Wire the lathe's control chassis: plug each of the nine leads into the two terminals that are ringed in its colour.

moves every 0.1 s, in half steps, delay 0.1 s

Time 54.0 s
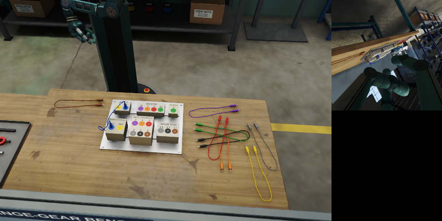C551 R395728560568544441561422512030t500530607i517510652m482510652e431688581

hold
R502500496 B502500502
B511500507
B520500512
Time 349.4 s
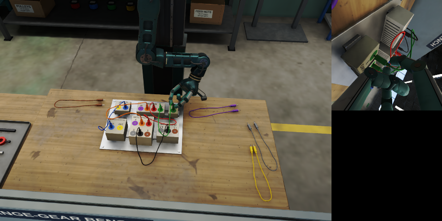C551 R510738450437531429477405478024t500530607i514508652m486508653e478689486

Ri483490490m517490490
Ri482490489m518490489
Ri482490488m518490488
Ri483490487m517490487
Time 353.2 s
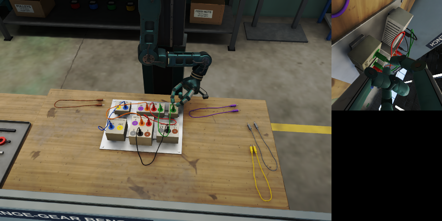C551 R514737454437532429477405478025t500530607i514508653m486508652e480689485

R591460516512508477500
R608470493522520472500
R610478468532534466500
R605482453537544461500
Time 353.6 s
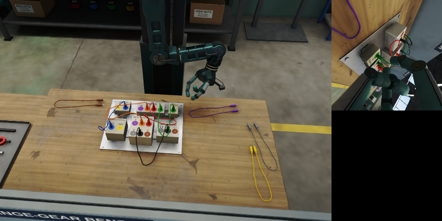C551 R533730456439551439458414471025t500530607i514508653m486508652e493690486

R598486441535546455500
R594492435529542448500
R587496430522542442500
R579496424520544440500
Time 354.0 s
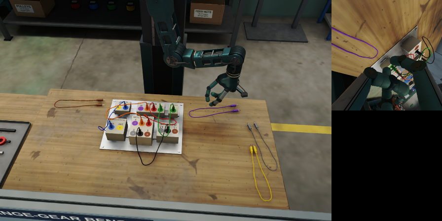C551 R555729445448581475423442472025t500530607i514508653m486508652e510688480

R568500413516544441500
R562508406512542443500
R550530408507538449500
R539550423503532458500
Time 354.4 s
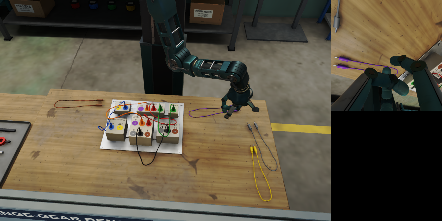C551 R570730427481598497402481496025t500530607i514508653m486508652e514685469

R525554448502522470500
R512544473501514482500
R505526492
hold
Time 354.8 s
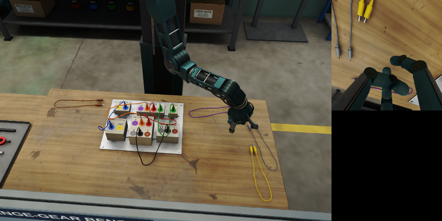C551 R575740417499600501401499511025t500530607i514508653m486508652e512685465

R500502502
hold
hold
hold
B501500505
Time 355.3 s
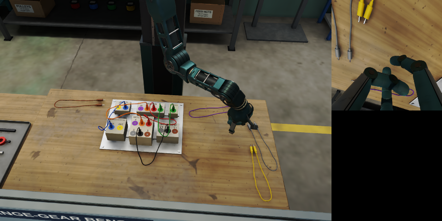C551 R575740417499600500401499510025t500530607i514508653m486508652e512685466

B506500517
B512500536
B518501552
R502502496 B521501563
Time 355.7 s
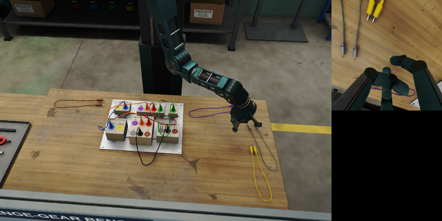C551 R581740420500600500400500504025t500530607i514508653m486508652e513685464

R502502498 B523501565
B522501561
B518501552
R500500502500500498500 B512501537
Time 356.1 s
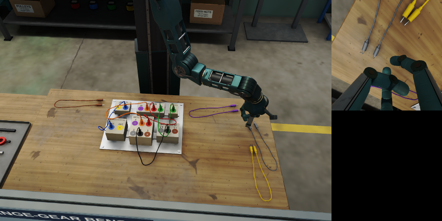C551 R595740428499600500401499486025t500530607i514508653m486508652e520685459

B506500518
hold
R496498500
hold
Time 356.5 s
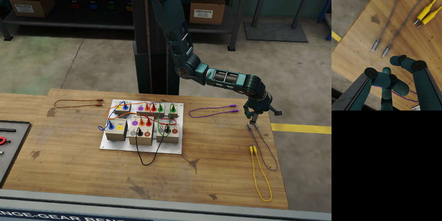C551 R598740431500600500402500480025t500530607i514508653m486508652e523685458

hold
hold
hold
hold
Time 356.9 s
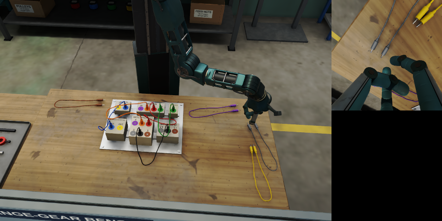C551 R598740430500600500402500481025t500530607i514508653m486508652e522685458

hold
R500524500
R500546500
R498538500
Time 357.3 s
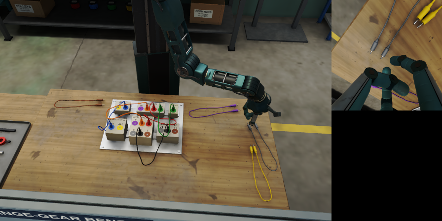C551 R598744431500600500402500481025t500530607i514508653m486508652e522685458

hold
hold
hold
R500504500t500489510i503501492m497502492
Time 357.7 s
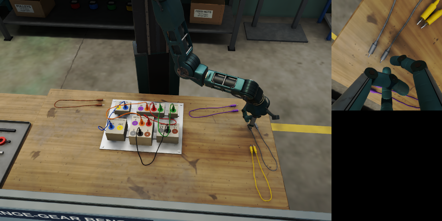C551 R598747430500600500402500481025t500530607i514508653m486508652e522685458

R500508500t500463526i506503485m494504485
R502512500t500454527i506503486
R502514500500502500500t500466516m495503492
R500516500t500479507
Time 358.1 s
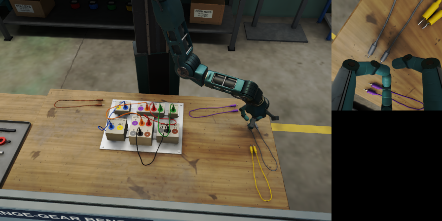C551 R598749430500600500402500481018t500490634i518510638m482510638e522685458

R498518500
R500520500t500496500
R500522500t500499499
R500524500
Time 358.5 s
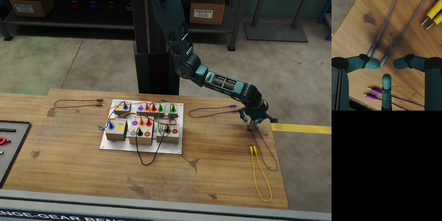C551 R598753430500600500402500482029t500477637i520511637m480511636e523685458

R500524500
R500520500
R500518500
R500516500
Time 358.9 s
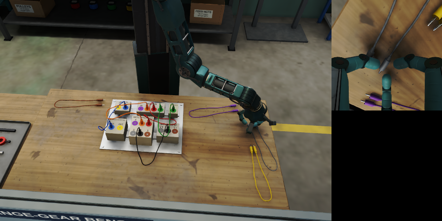C551 R598757430500600500402500481029t500477636i520511637m480511636e524684457

R498514500
R498514500
R498514500t500498503
R498514500t500497503
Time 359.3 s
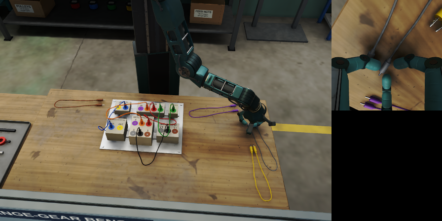C551 R598758430502600500402502481027t500479634i520511637m480511636e524684457

Rt500496504
hold
Rt500495505
Rt500494505
R496512500t500494505
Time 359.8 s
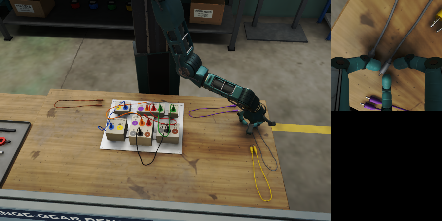C551 R598758430502600500402502481027t500480634i520511637m480511636e524684457

R498510500t500493505
R498510500t500494505
Rt500494505
hold
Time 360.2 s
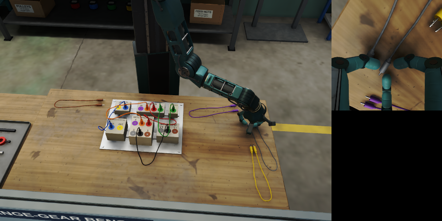C551 R598758430502600500402502481029t500477636i520511637m480511636e524684457

hold
Rt500504501i495497500m504498500
Rt500505500
Rt500505499m504498500
